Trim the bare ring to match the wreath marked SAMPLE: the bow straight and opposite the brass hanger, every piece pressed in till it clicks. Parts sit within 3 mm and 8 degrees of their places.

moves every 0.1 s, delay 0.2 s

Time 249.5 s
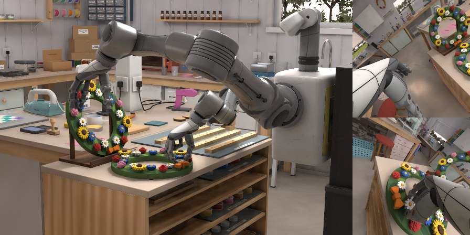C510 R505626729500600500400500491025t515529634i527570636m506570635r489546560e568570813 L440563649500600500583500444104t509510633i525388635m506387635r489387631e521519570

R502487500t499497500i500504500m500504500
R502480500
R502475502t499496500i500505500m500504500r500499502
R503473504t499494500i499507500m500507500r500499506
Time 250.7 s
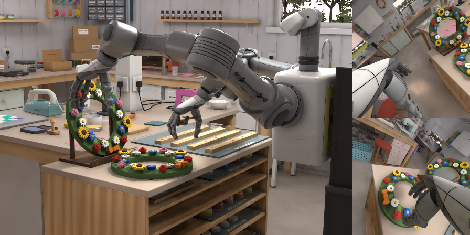C510 R511604736499600500400499491058t513514634i526588635m507589635r489544571e576542818 L440563649500600500583500444104t509510633i525388635m506387635r489387631e521519570

R503498502t500499500e503459486
R511491514t499496500i500504500m500504500e518462495
R520482530t499493500i500507500m500507500e538470511
R527480540t499493500i500507500m500507500
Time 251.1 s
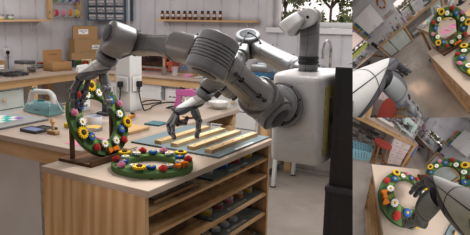C510 R510604736500600500400500491068t512509634i526593635m507593635r489544571e577523813 L440563649500600500583500444104t509510633i525388635m506387635r489387631e521519570

R529482542
R525488537e547473506
R519492529e535448482
R517493524e527446473
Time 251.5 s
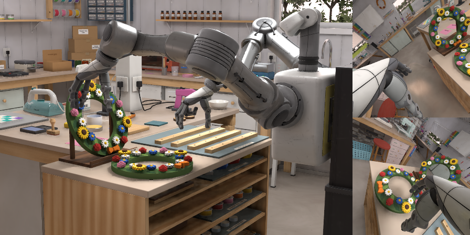C510 R521597751499600500400499491083t511502634i526601635m507601635r489544571e598514821 L440563649500600500583500444104t509510633i525388635m506387635r489387631e521519570

R514494519e521464480
R511497514e513481488
R506499509
hold
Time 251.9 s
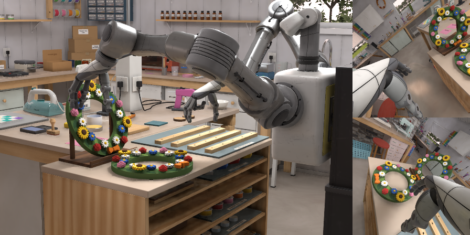C510 R528594762499600500400499491084t510501634i526601635m507601635r489544571e611496813 L440563649500600500583500445104t509510633i525388635m506387635r489387631e521519570

hold
hold
R502499500
hold
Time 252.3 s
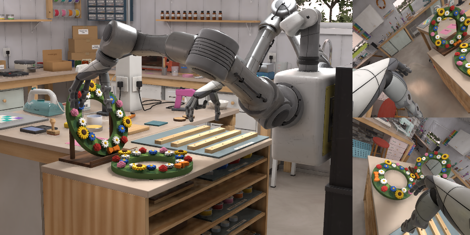C510 R529594764500600500400500491084t510501634i526601635m507601635r489544571e613494812 L440563649500600500583500444104t509510633i525388635m506387635r489387631e521519570

hold
hold
hold
hold
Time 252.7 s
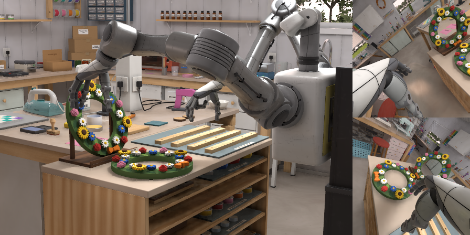C510 R529594764500600500400500491084t510501634i526601635m507601635r489544571e613494812 L440563649500600500583500444104t509510633i525388635m506387635r489387631e521519570

hold
hold
hold
hold
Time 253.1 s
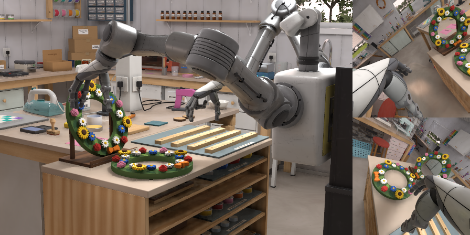C510 R529594764500600500400500491084t510501634i526601635m507601635r489544571e613494812 L440563649500600500583500444104t509510633i525388635m506387635r489387631e521519570

hold
hold
hold
hold
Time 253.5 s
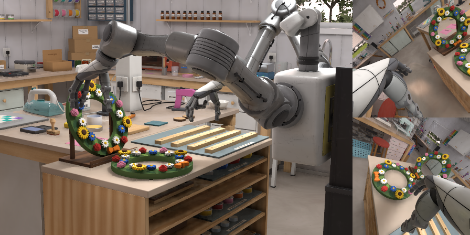C510 R529594764500600500400500491084t510501634i526601635m507601635r489544571e613494812 L440563649500600500583500444104t509510633i525388635m506387635r489387631e521519570

done
